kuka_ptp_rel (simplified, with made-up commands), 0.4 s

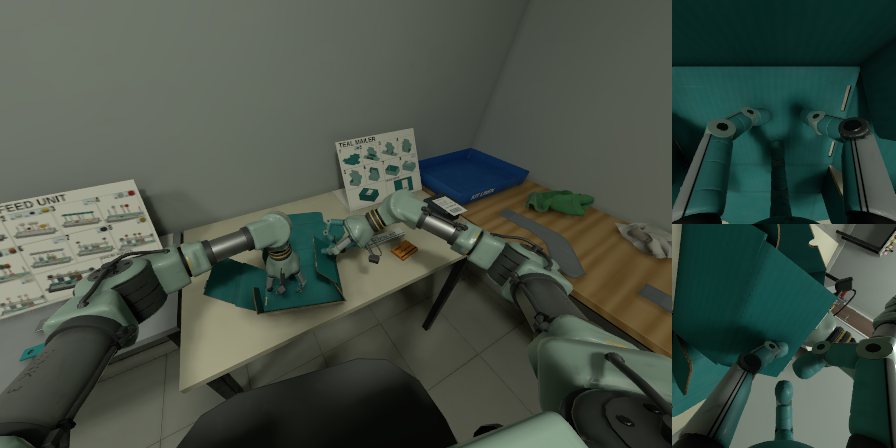R joints 57 44 -59 90 131 -69 -38, 541 -104 941, 8 84 -53, 6 53 85, 11, tips 0 -3 148, 17 9 108, -16 9 108. L joints 74 11 -89 76 106 -101 32, 534 15 819, 1 -1 -100, -42 91 -1, 42, tips 0 30 147, 23 -13 148, -21 -22 147. Torso joints 366. Base. Camera 106 -23 1410, 74 -19 -65, -25 -97 0

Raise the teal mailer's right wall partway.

R: PTP_REL {A1 1.84, A2 6.10, A3 1.30, A4 -1.11, A5 8.30, A6 -6.22, A7 -2.06}
R: GRIP(10.7)
R: SET_thumb({thumb_x 0.0, thumb_y 3.3, thumb_z -1.5})
L: PTP_REL {A1 -0.11, A2 0.04, A3 0.02, A4 -0.04, A5 -0.13, A6 0.10, A7 -0.12}
L: GRIP(43.3)
SET_torso({t1 0.9})
